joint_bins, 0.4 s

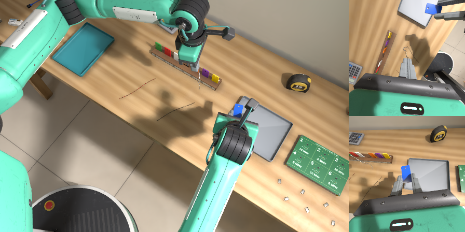R joints 58 -9 -49 67 -136 67 -7, 705 229 137, 35 61 -71, 87 -49 0, 24. L joints 74 59 -60 98 -95 100 6, 609 376 209, 9 -9 -99, -50 -86 4, 0. Torso joints 602. Camera 457 -87 975, 7 39 -92, 98 -20 0

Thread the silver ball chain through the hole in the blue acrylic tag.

128 128 128 128 128 128 128 0 105 162 128 155 127 111 177 4 128
